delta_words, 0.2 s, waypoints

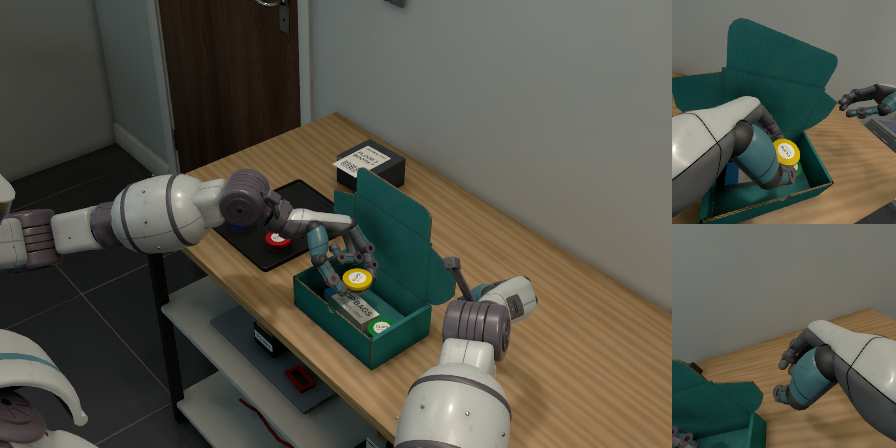R 246 980 1101, -26 64 72, 94 0 33, 29, tips 21 33 153, 30 83 154, 6 83 155. L 36 1038 1218, 45 64 -62, -80 -1 -60, 29, tips 21 -24 153, 22 -92 155, 9 -55 79. Base. Camera 1153, 0 60 80, 100 0 0

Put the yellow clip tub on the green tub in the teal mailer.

R right 0 open 1t499499500i500500500m500500500 L right 5 near 5 tipaway 0 close 15t500491499i501509499m500500500 B500500500
